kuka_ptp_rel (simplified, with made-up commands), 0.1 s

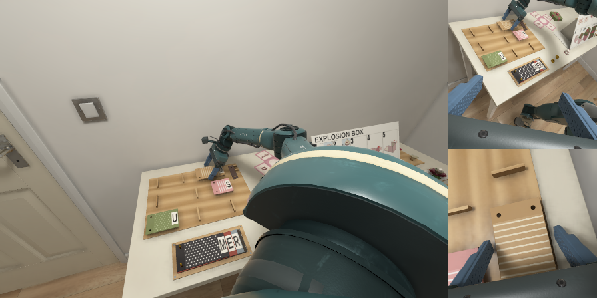R joints 53 62 -68 50 -63 63 -82, 509 -505 24, 29 40 -87, 81 -59 0, 88. L joints 48 35 -25 130 -85 87 0, 345 49 337, 3 -79 -61, -98 -15 14, 110. Torso joints 448. Base. Camera 83 -70 570, 50 -65 -57, -79 -61 0

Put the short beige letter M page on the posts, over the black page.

R: PTP_REL {A1 -0.03, A2 -0.03, A3 0.03, A4 -0.06, A5 0.06, A6 -0.01, A7 -0.11}
R: GRIP(69.0)
